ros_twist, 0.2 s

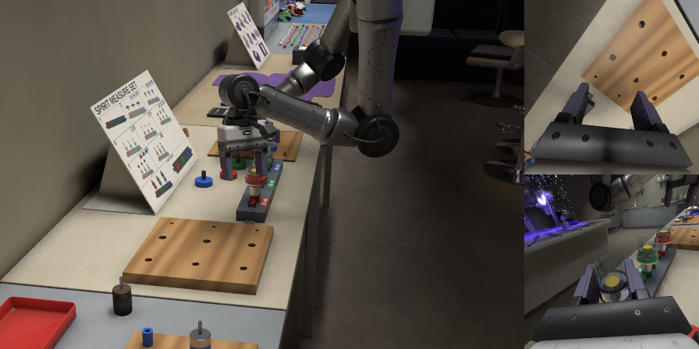R 297 -125 117, -65 76 9, 76 65 0, 40. L 288 315 178, -11 18 -98, 84 54 0, 67. Base. Camera 56 1659 701, 13 -92 -36, -99 -15 2

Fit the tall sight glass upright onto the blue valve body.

right_twist: {linear: {x: 0.001, y: 0.003, z: 0.025}, angular: {x: 0.01, y: 0.01, z: 0.02}}
right_gripper: {position: 0.056}
left_twist: {linear: {x: 0.000, y: 0.000, z: 0.000}, angular: {x: 0.00, y: 0.00, z: 0.00}}
left_gripper: {position: 0.067}
cmd_vel: {linear: {x: 0.000, y: 0.000}, angular: {z: 0.00}}
